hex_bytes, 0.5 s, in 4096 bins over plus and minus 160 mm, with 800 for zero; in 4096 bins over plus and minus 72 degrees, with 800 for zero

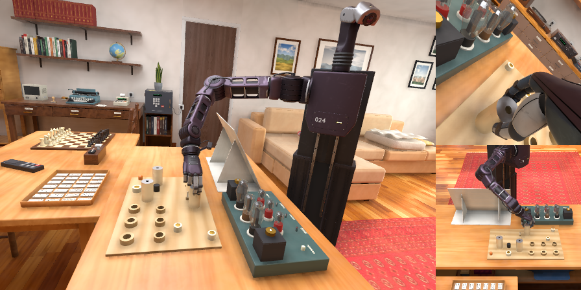R -46 384 745, 0 100 0, 27 0 -96, 32, tips 12 16 105, 20 61 106, 5 61 105, -8 34 51, -18 33 46. Base. Camera 1259, 2 28 96, 100 -8 0

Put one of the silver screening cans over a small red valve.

8108213F57FD7FD76BC8E80080080080080080080080080080280A7E77F980D7E9800800800
